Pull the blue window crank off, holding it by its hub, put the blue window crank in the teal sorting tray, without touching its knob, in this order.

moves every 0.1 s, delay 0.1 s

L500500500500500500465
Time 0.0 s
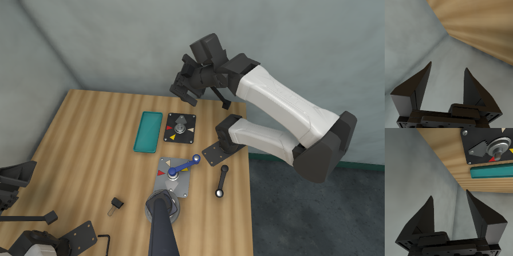C561 R493628359438566542467526409075 L388626289479531593429560464075

L504500503499503501500
L511500508497508502500
L524500516494516505500
L538501525490526508500
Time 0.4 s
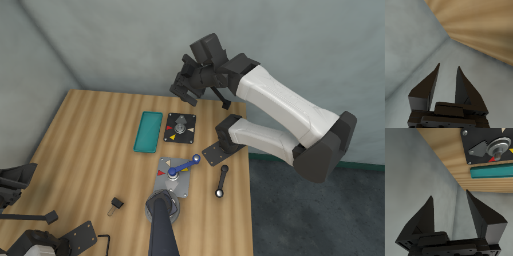C561 R493628359438566542467526409075 L391626291485533593426559467040

L551501528488533511500
L560501526488537514500
L566502521488539516500
L568504515489538517500
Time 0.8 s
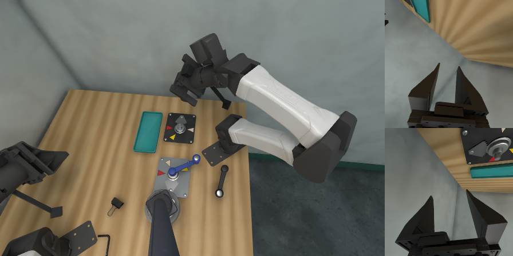C561 R493628359438566542467526409075 L410626300519547586410544496040

L570505508491538517500
L570506502493537517500
L570508495494537518500
L569509489495537518500
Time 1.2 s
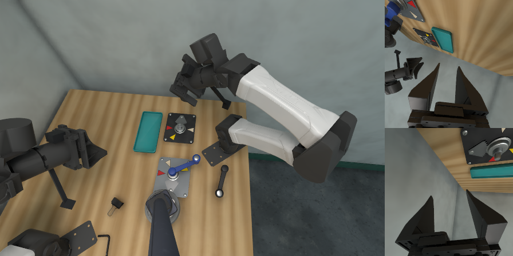C561 R493628359438566542467526409075 L436628303544563564411525537040

L567510484496536518500
L567512480497536518500
L563515478498534518500
L558519478499532517500
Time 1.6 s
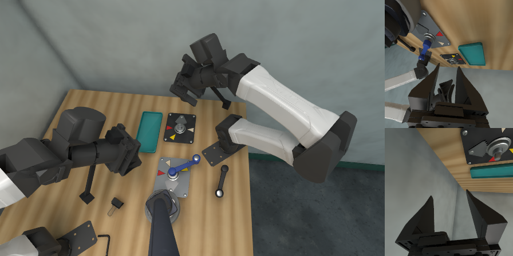C561 R493628359438566542467526409075 L461631298552576538433509574040

L547519483500525514500
L534516489500517509500
L519510494500510505500
hold
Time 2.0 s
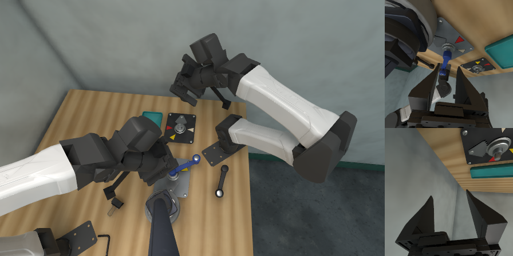C561 R493628359438566542467526409075 L478637292549584523456500590040

L502502499
hold
hold
L501502501
L503506503
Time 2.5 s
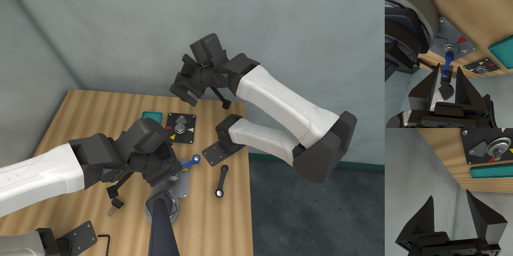C561 R493628359438566542467526409075 L479638291548585522459500591040

L506511505499499500500
L509517506
L510520506499499499500
L509521506
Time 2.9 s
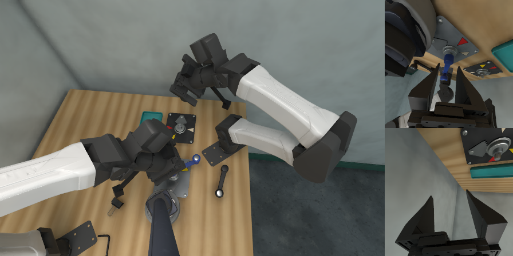C561 R493628359438566542467526409075 L481643293548585521458501591040

L507518504
L504514502499500500500
L503509501
hold
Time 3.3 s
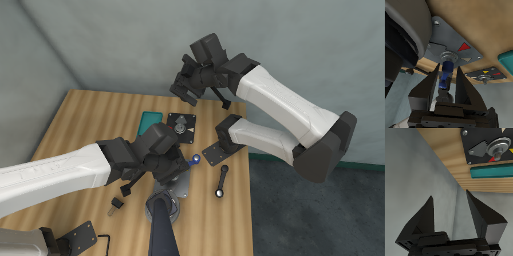C561 R493628359438566542467526409075 L484649294548585521458502591040

hold
L500501500500500500460
hold
hold
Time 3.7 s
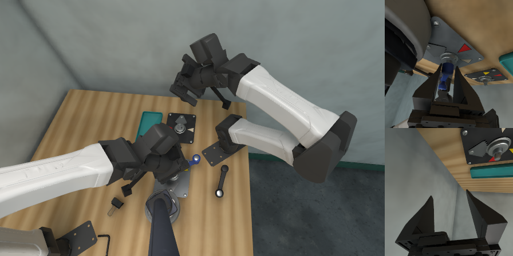C561 R493628359438566542467526409075 L484650294549585520458503591024

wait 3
L499498501
L499495501
L499492501
L499489501
L499485501
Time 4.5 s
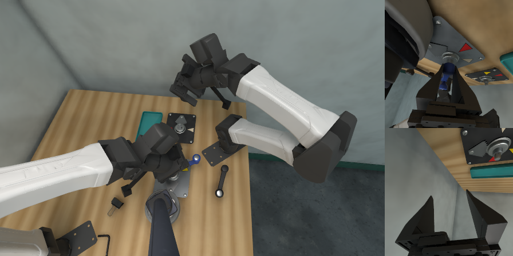C561 R493628359438566542467526409075 L484648294548585520458502591024

L499482501
L499481501
L499481501
L499483501
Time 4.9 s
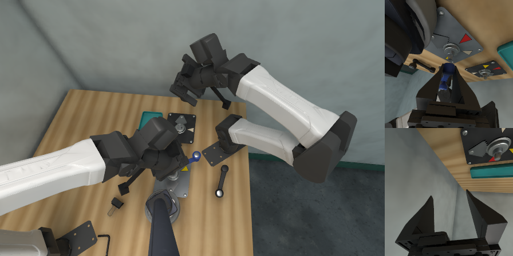C561 R493628359438566542467526409075 L484642294548585520458502591024

L499487501
hold
L500497501
hold
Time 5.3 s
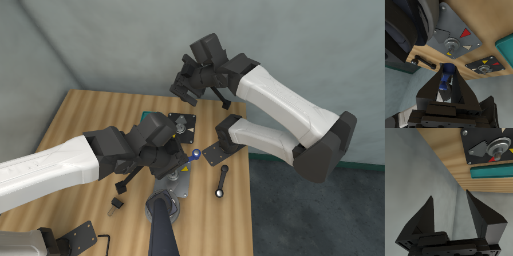C561 R493628359438566542467526409075 L483638294548585520458502591024

hold
L497497506501496500500
L492495512500491500500
L483495522500482501500
L476495530499472501500
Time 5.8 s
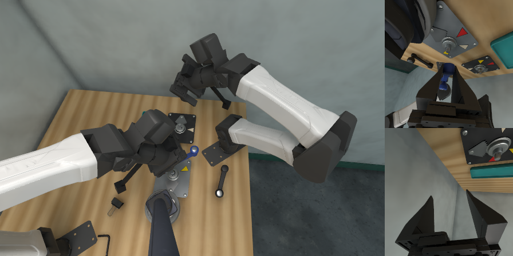C561 R493628359438566542467526409075 L481637297546586523452502588024

L470498537499465502500
L468501540498461502500
L465506541497460502500
L465511541497460502500
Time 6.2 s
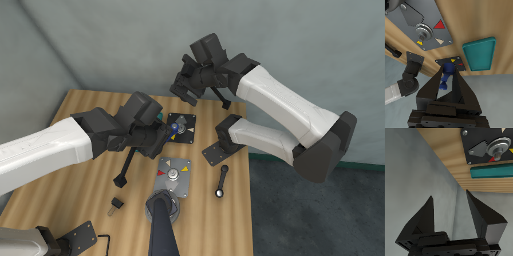C561 R493628359438566542467526409075 L470637310529587539418502558024

L467519538497462501500
L472525532498466501500
L481525522498477501500
L490520513499488500500
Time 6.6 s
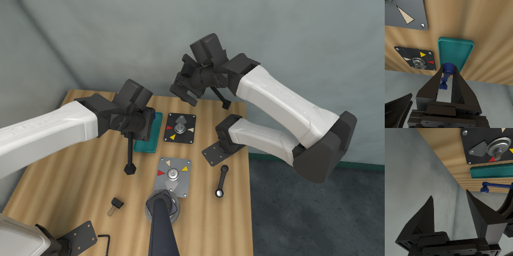C561 R493628359438566542467526409075 L459644323508589544401502515024

L496511506
hold
hold
hold
L501504501
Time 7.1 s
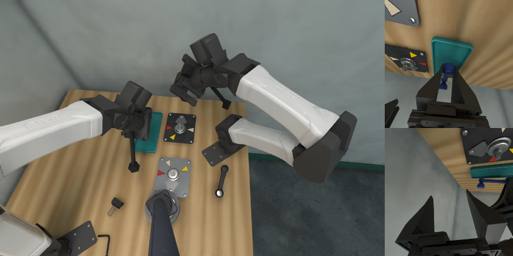C561 R493628359438566542467526409075 L457648325505590544400502509024

L501509501501499499500
L501513502
L502514501
L501513501
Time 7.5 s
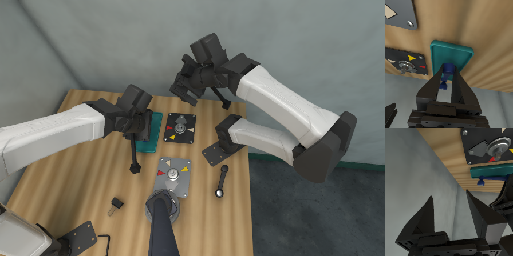C561 R493628359438566542467526409075 L457652325506590544400502508024

L500510502501500499517
L501506501
hold
hold
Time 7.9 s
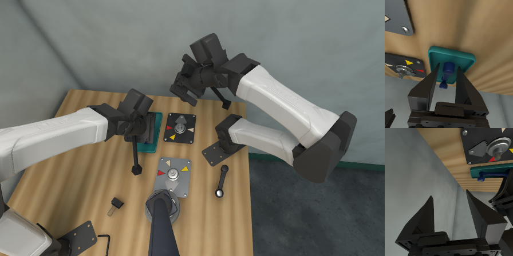C561 R493628359438566542467526409075 L458655325506589545400503508041

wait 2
L500495500
L500487500500500500534
L500475497
L500465494
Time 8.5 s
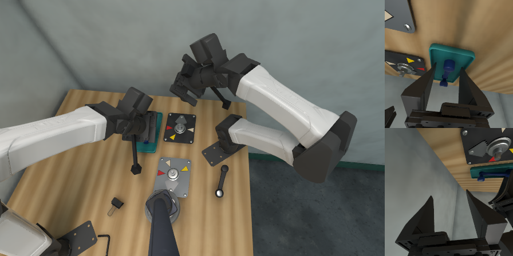C561 R493628359438566542467526409075 L458652325506589545400503508065

L499460489
L498460486
L498468486
L499478489
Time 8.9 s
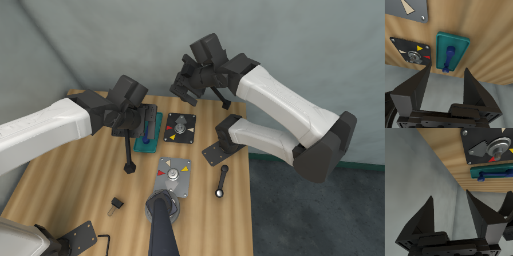C561 R493628359438566542467526409075 L457638321507589545400503508075

L499489493
hold
hold
hold
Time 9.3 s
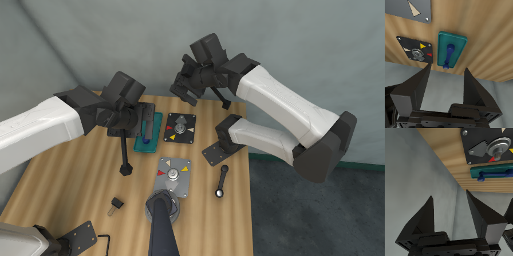C561 R493628359438566542467526409075 L457634319507589545400503508075

hold
hold
hold
hold
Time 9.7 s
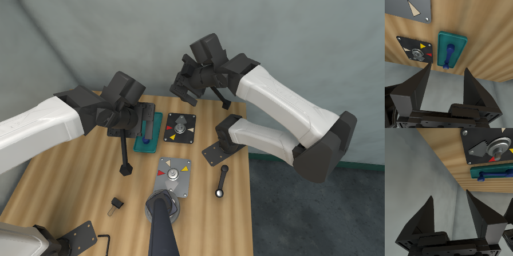C561 R493628359438566542467526409075 L457634319507589545400503508075

hold
hold
hold
hold
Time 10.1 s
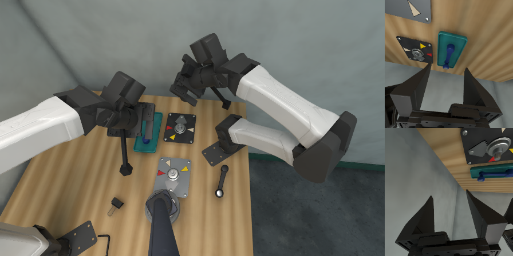C561 R493628359438566542467526409075 L457634319507589545400503508075

done
